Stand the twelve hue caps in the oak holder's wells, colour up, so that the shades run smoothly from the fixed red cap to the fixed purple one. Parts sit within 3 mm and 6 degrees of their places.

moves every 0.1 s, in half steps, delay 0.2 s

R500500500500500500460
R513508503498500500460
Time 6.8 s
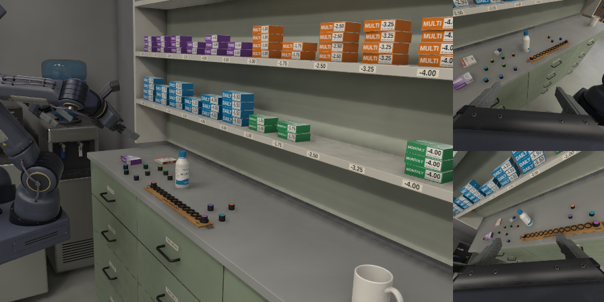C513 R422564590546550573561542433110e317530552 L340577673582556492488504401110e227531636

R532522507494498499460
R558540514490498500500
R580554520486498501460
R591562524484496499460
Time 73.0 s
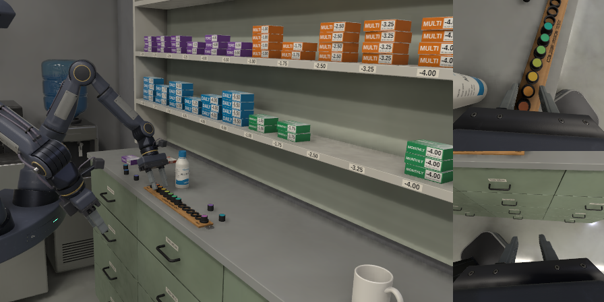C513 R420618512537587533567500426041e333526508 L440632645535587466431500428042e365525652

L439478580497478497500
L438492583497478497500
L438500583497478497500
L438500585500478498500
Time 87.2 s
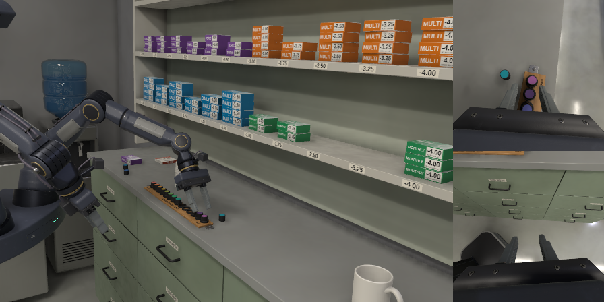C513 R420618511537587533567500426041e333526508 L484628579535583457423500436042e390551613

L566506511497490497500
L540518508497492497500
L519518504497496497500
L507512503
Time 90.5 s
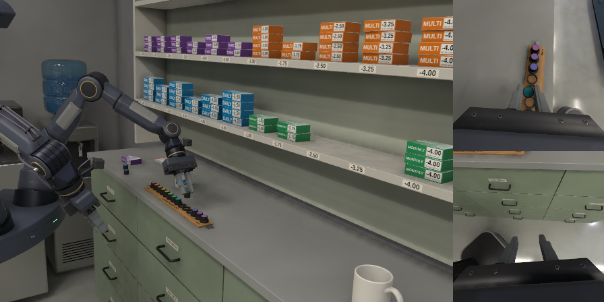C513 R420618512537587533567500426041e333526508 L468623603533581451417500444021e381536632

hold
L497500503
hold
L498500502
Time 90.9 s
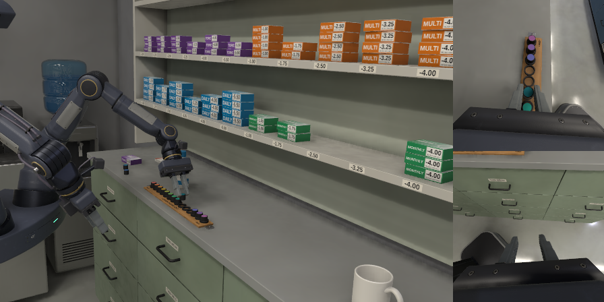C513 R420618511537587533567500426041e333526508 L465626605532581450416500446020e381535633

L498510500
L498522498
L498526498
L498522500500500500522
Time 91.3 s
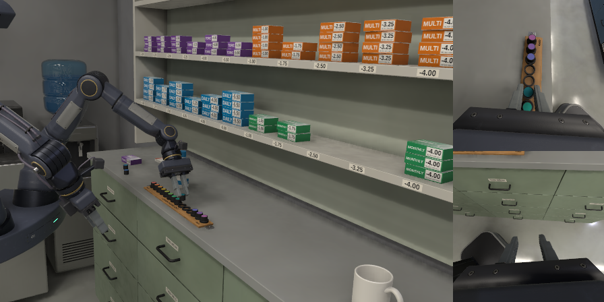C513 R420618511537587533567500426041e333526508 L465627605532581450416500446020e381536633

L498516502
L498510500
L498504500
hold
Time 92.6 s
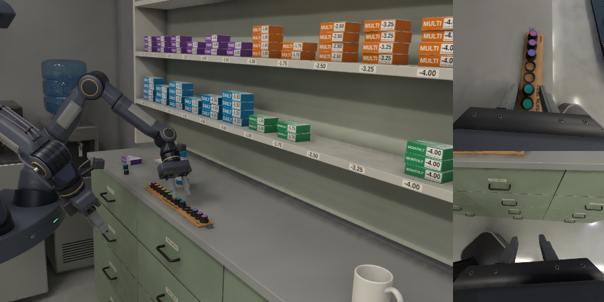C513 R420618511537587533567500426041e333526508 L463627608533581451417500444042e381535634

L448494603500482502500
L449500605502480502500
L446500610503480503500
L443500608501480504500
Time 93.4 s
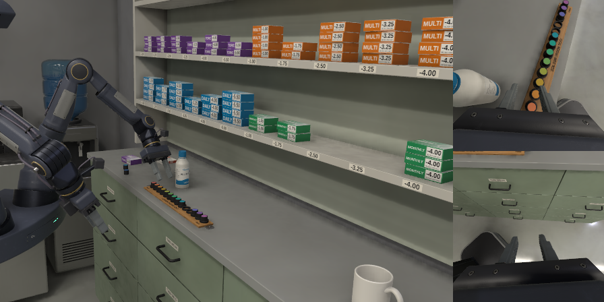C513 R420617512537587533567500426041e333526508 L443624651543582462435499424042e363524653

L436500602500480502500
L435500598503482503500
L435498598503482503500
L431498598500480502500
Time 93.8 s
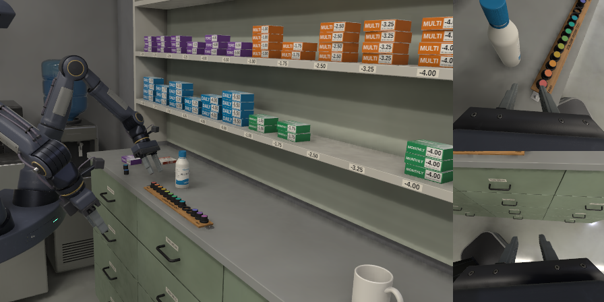C513 R420618512537587533567500426041e333526508 L430625671546583469446499416042e354522661

L430500595500480502500
L430500593502480502500
L428500593503482503500
L426500593500482502500
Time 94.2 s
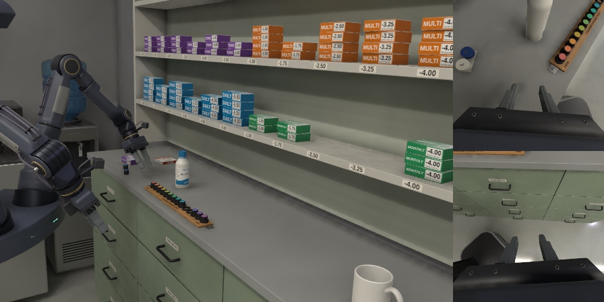C513 R420618512537587533567500426041e333526508 L417625691549584477458499409042e346522667

L426500593500480502500
L425500591502480502500
L425500591503482503500
L437506579502484502500
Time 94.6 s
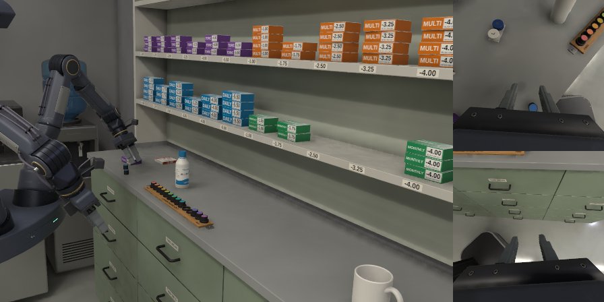C513 R420618512537587533567500426041e333526508 L402625711551585484471499404042e343522670

L450512562500486502500
L466518540500490502500
L480520523500494500500
L492516510502496500500
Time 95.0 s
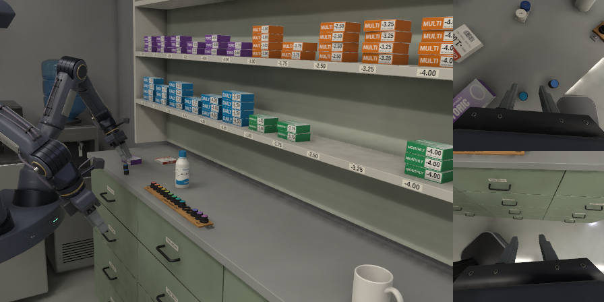C513 R420618512537587533567500426041e333526508 L390626726551586490482499402042e349524673

hold
hold
L498498498
hold
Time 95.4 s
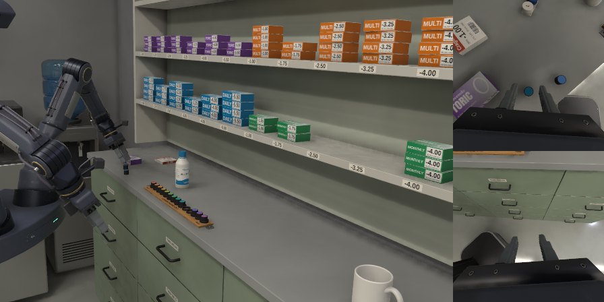C513 R420618512537587533567500426041e333526508 L388629728551586492484500401042e353527675

hold
L498498498
L500498498
hold
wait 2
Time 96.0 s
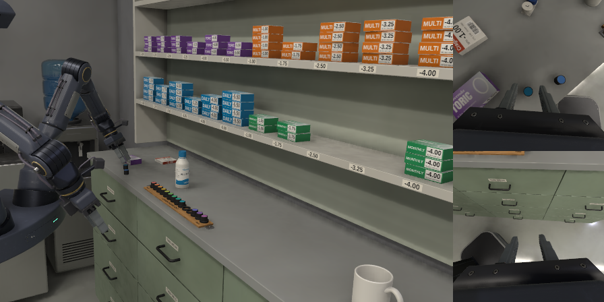C513 R420618512537587533567500426041e333526508 L388629728551586492484500401042e353526675

L496510499
L496520499
L498526500
L498524500500500500467
L498516500
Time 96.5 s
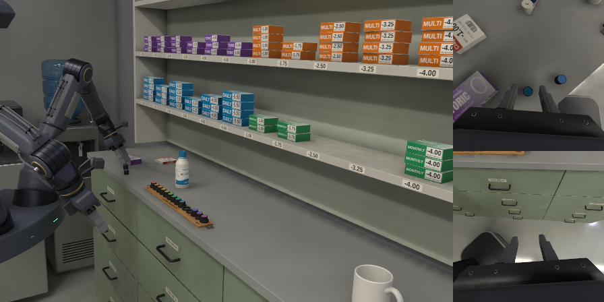C513 R420618512537587533567500426041e333526508 L388631727551586492484500401042e354527675

L496510501
hold
hold
hold
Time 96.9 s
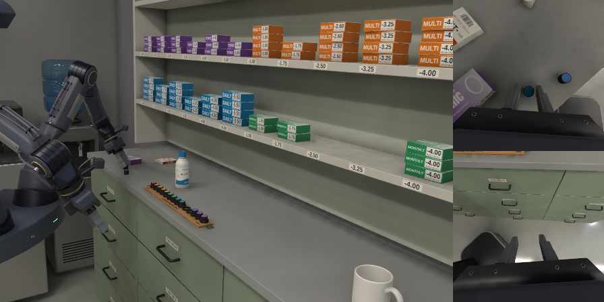C513 R420618512537587533567500426041e333526508 L388635728551586492484500401023e358529677

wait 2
L501476496500502500500
L505450487500504500500e466474473
L521436463500512500500e439464464
L537442435500518500500
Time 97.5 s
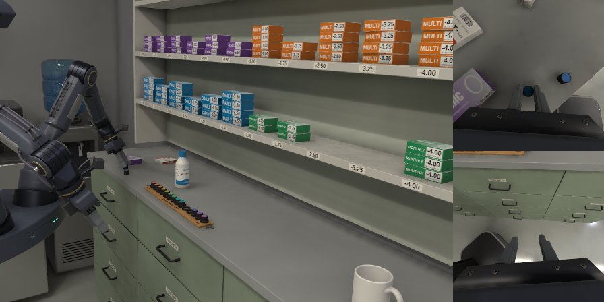C513 R420618512537587533567500426041e333526508 L389634727551586492484500401021e356529677

L553462413500522500500
L557484404498522500500
L563496401498524500500
L561498401500524498500
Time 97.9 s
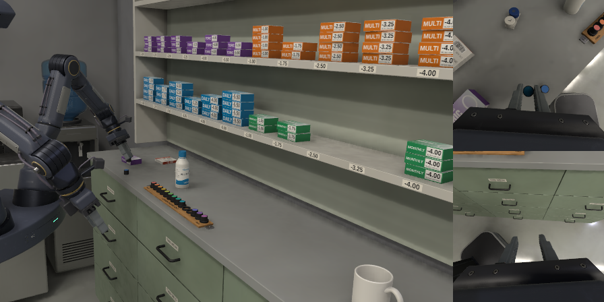C513 R420618512537587533567500426041e333526508 L395623716549586487473500404021e341522671

L560498399500524498500
L560498399500522498500
L560498399500522500500
L557498402500522500500
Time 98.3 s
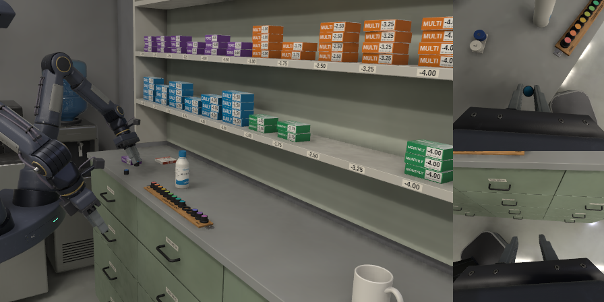C513 R420618512537587533567500426041e333526508 L408623696547586478458500409021e336521670

L558498400500524500500
L559498402498522498500
L559496404498522498500
L559498402500522498500
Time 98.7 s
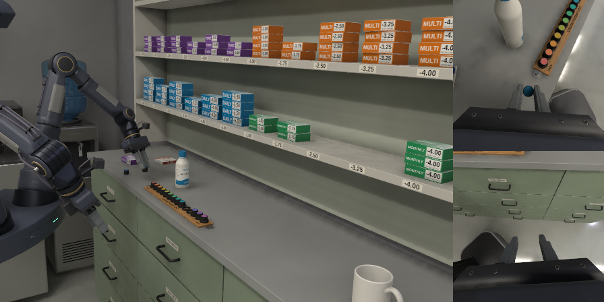C513 R420618512537587533567500426041e333526508 L421623675542586471443500418021e343521666

L561498401500522500500
L559498404500522500500
L559498402500522498500
L559498402500520498500e556516445
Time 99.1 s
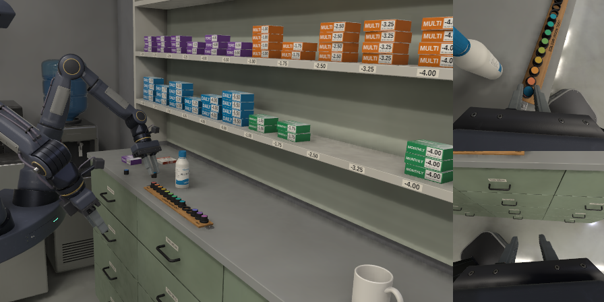C513 R420618512537587533567500426041e333526508 L434623655537586465431500427021e354522658

L559496404500512498500
L562496405
L562498405
L562498405
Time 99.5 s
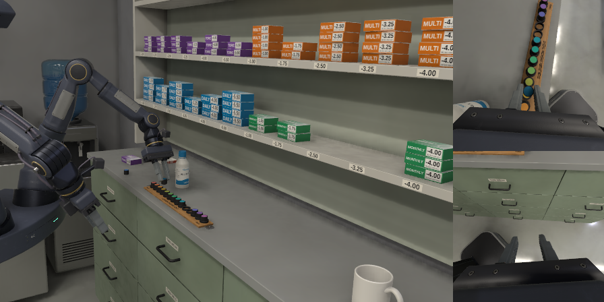C513 R420618512537587533567500426041e333526508 L446623634532586460422500437021e366525647

L562498405
L560500406
L550506420
L542510436
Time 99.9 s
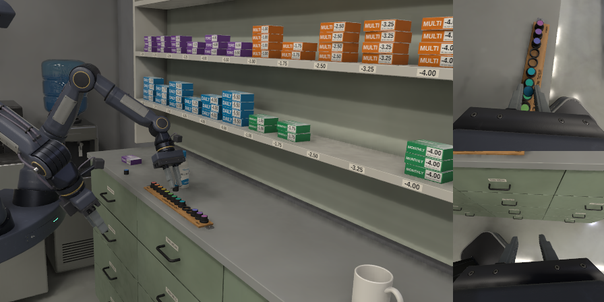C513 R420618512537587533567500426041e333526508 L460623614532586460422500437021e374530635

L526516460
L512520479
L505514493
hold
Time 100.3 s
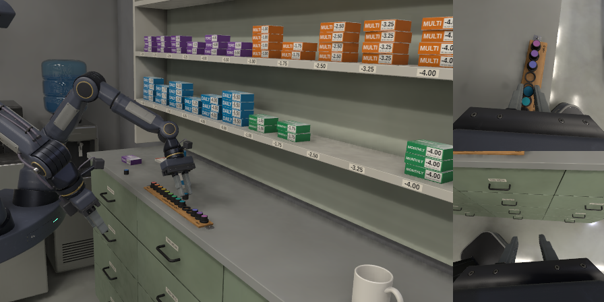C513 R420618511537587533567500426041e333526508 L469625600532586460422500437021e381536626

hold
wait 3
L497498505
hold
hold
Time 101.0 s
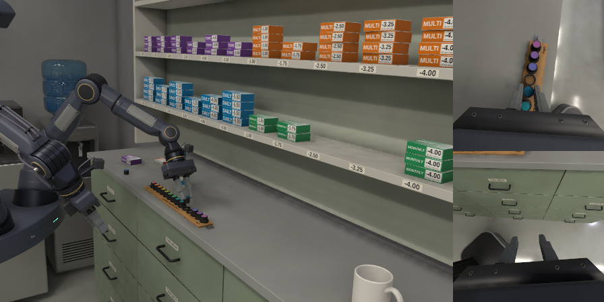C513 R420618511537587533567500426041e333526508 L469627599533586460422500437021e382538625

hold
L498512500
L498524500
L496528501
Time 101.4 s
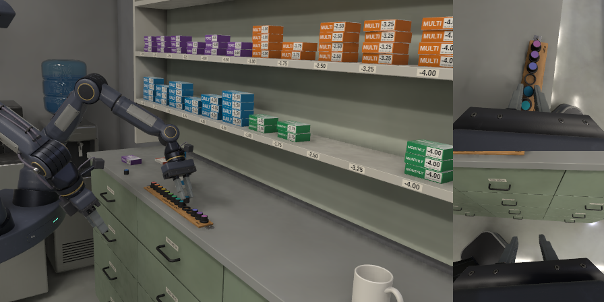C513 R420618511537587533567500426041e333526508 L469627599533586460422500437021e382537625

L496522501500500500521
L498516500
L498510500
L498504502
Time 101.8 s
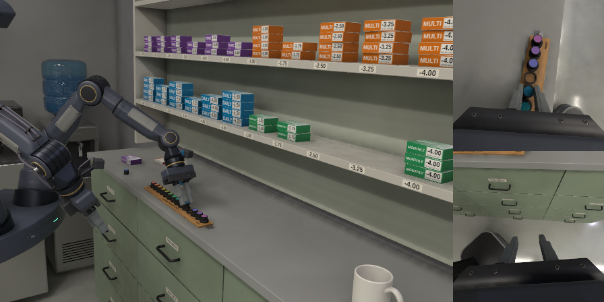C513 R420618511537587533567500426041e333526508 L469632599533586460422500437021e384539625

hold
hold
L498498500
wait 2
L494474509
L487454523
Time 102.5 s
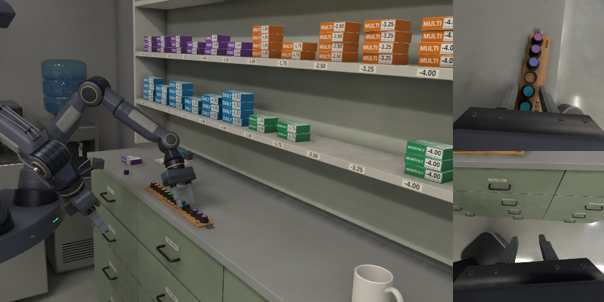C513 R420618511537587533567500426041e333526508 L469633599533586460422500437042e384540625

L468450554
L453466579
L443482598
L440494603
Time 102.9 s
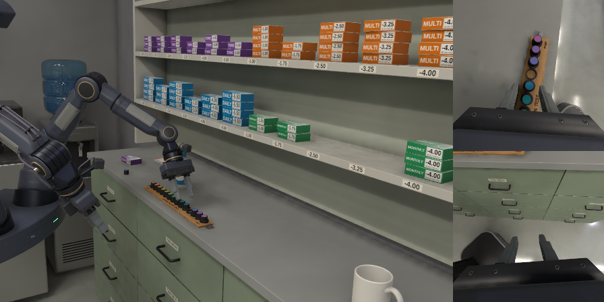C513 R420618511537587533567500426041e333526508 L466627604533586460422500437042e380535629

L442500602
L440500605e468480554
L438500603500496502500
L438498601498492500500
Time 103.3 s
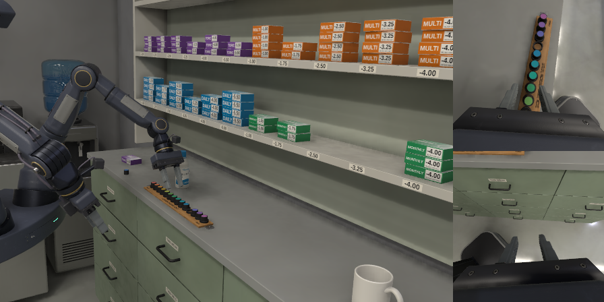C513 R420618512537587533567500426041e333526508 L455624624533585460422501437042e372528642

L437498599498486500500
L434500602500482500500
L433500598500482500500
L432500596500482500500
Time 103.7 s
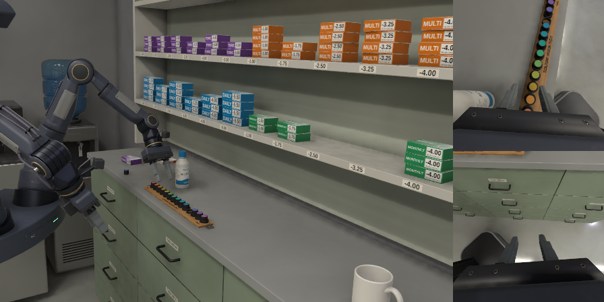C513 R420618512537587533567500426041e333526508 L443624645535585461426500433042e363524653

L430500595500480500500
L426500595500480500500
L426498593500480500500
L425498590500482500500
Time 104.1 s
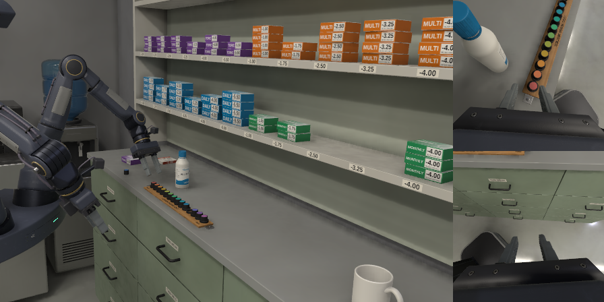C513 R420618512537587533567500426041e333526508 L429625665540585466436500423042e352522662

L423500588500480500500
L421500588500480498500
L423500588500482498500
L424500586500482500500
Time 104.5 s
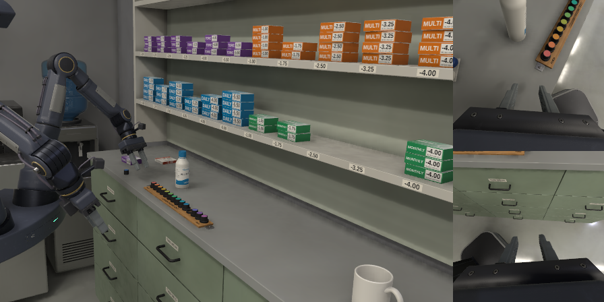C513 R420618512537587533567500426041e333526508 L414625684545585472447500415042e340521669

L434506575500484500500
L447512558500486500500
L465520538500490500500
L480522523500492500500
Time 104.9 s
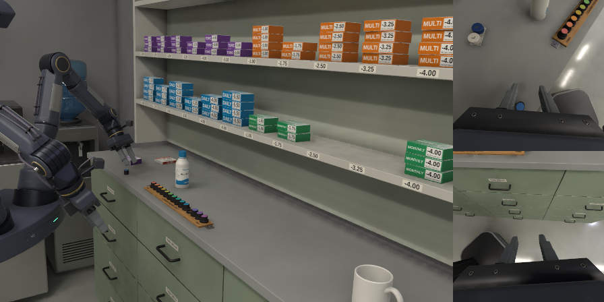C513 R420618512537587533567500426041e333526508 L399625702550584478458500409042e334521671

L490516510
hold
hold
hold
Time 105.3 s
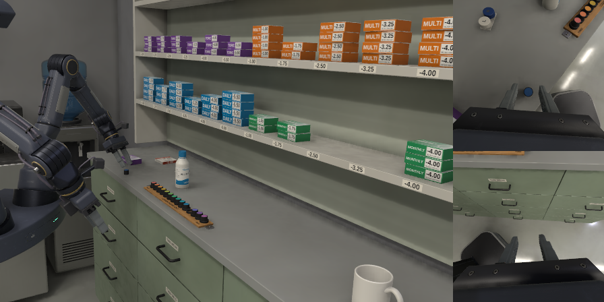C513 R420618512537587533567500426041e333526508 L394629707551584480464500407042e341522671

hold
hold
L500498498
hold
hold
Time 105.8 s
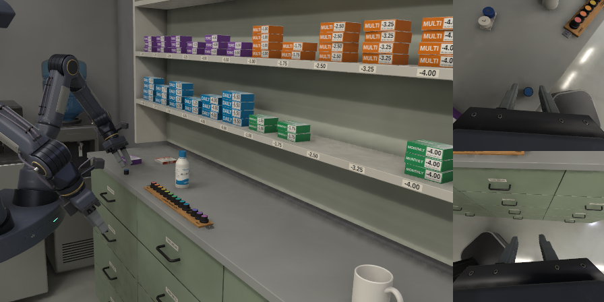C513 R420618512537587533567500426041e333526508 L394629707551584480464500407042e341522671

hold
L498510498
L498520498
L498526500
L498524500500500500468
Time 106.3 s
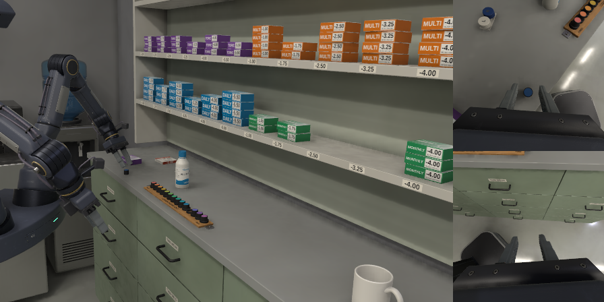C513 R420618512537587533567500426041e333526508 L394630707551584480464500407042e342522671

L496518501
L496510501
hold
hold
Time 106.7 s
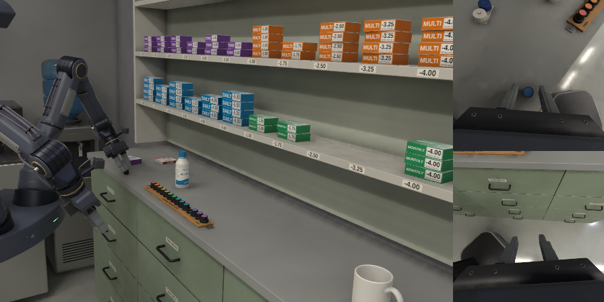C513 R420618512537587533567500426041e333526508 L394635707551584480464500407042e350524672

hold
hold
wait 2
L501474496
L506450489500502500500
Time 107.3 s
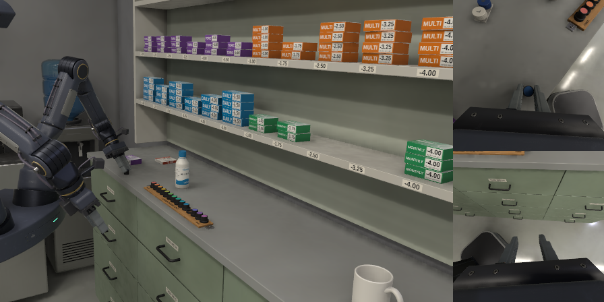C513 R420618512537587533567500426041e333526508 L394635707551584480464500407021e350524672

L521436465500508500500
L540442438498510500500
L557462420500512500500
L561484411500512500500
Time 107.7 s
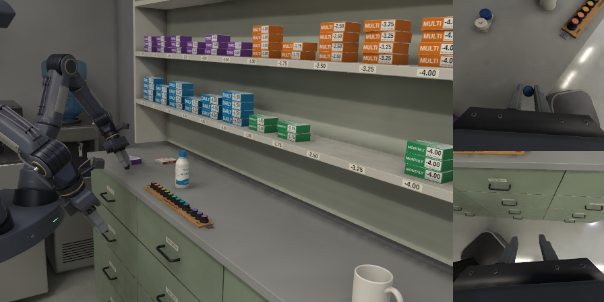C513 R420618512537587533567500426041e333526508 L395629705550584480463500407021e337521671

L564496405500512500500
L565498402500512498500
L565498402500512498500
L564498405500512500500
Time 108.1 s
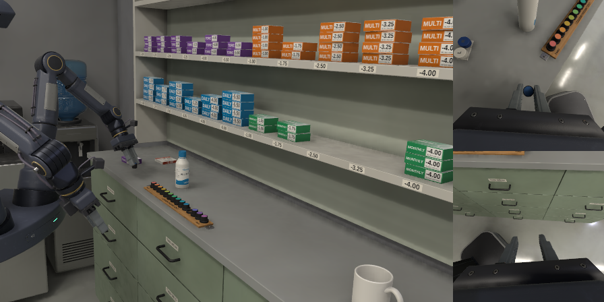C513 R420618512537587533567500426041e333526508 L408622686548584475454500411020e329521673

L566498404500512500500
L566498404498512498500
L566498404498512498500e564500456
L564496407500512498500
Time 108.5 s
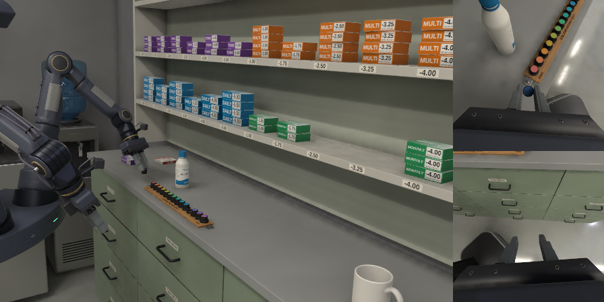C513 R420618512537587533567500426041e333526508 L422622666545584471447500415020e339521669

L564496405500512498500
L564498407500512500500
L566498404500512500500
L564498407500512498500
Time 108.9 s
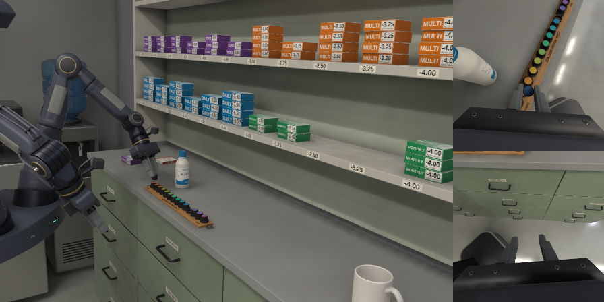C513 R420618512537587533567500426041e333526508 L436622647543584467440500420020e352521659

L562498407500512498500
L564498407500512498500
L564496407500512498500
L564496407500512498500
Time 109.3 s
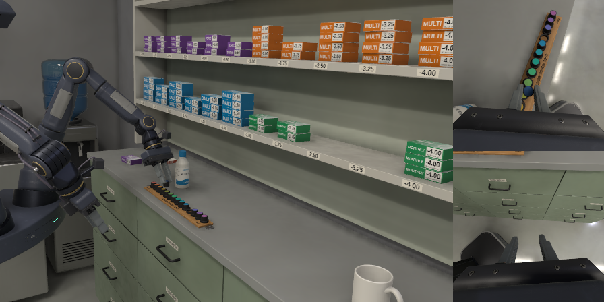C513 R420618512537587533567500426041e333526508 L450622627540584464433500426020e364524648

L564498407498512500500
L563500411498512500500
L555506423500510498500
L542512438500508498500
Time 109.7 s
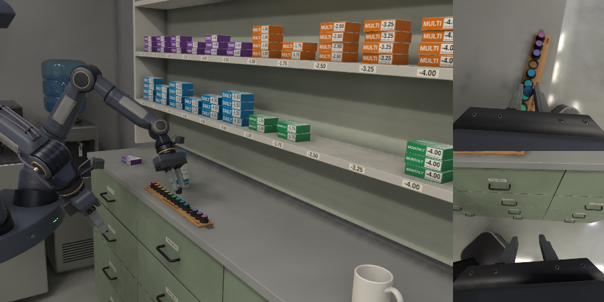C513 R420618511537587533567500425041e333526508 L463622607536584460427500432020e375531635

L526516460500506498500
L514518481
L505512495
hold
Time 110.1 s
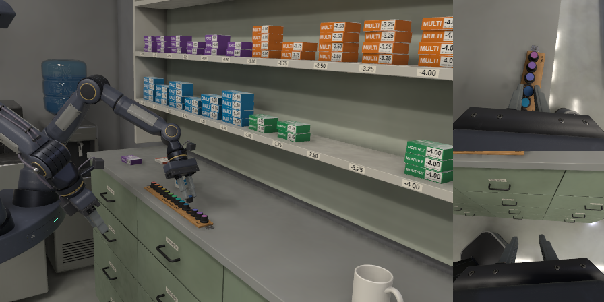C513 R420618511537587533567500426041e333526508 L473625593534584458422500437020e384539627

hold
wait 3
L497498503
hold
L497498503
